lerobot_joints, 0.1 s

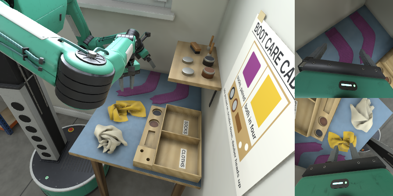R joints 78 28 -103 114 -109 80 148, 455 -64 227, 1 -4 -100, -85 -53 1, 38. L joints 6 16 -21 116 -12 -95 53, 539 272 181, 48 33 -82, 56 -83 -1, 110. Torso joints 840. Base. Camera 559 -693 731, -1 75 -66, 100 7 7
{"right_j1.pos": 77.8, "right_j2.pos": 27.9, "right_j3.pos": -102.7, "right_j4.pos": 114.3, "right_j5.pos": -108.8, "right_j6.pos": 80.2, "right_j7.pos": 147.6, "right_grip.pos": 34, "left_j1.pos": 5.7, "left_j2.pos": 16.5, "left_j3.pos": -20.6, "left_j4.pos": 116.1, "left_j5.pos": -12.2, "left_j6.pos": -95.1, "left_j7.pos": 53.4, "left_grip.pos": 100, "t1.pos": 840.1, "forward.pos": 0.0, "left.pos": 0.0, "turn_left.pos": 0.0}

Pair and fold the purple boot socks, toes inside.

{"right_j1.pos": 77.8, "right_j2.pos": 28.3, "right_j3.pos": -102.7, "right_j4.pos": 114.6, "right_j5.pos": -109.0, "right_j6.pos": 80.0, "right_j7.pos": 147.6, "right_grip.pos": 34, "left_j1.pos": 5.7, "left_j2.pos": 16.3, "left_j3.pos": -21.0, "left_j4.pos": 116.1, "left_j5.pos": -12.6, "left_j6.pos": -95.4, "left_j7.pos": 53.5, "left_grip.pos": 100, "t1.pos": 840.1, "forward.pos": 3.2, "left.pos": 3.7, "turn_left.pos": 0.9}
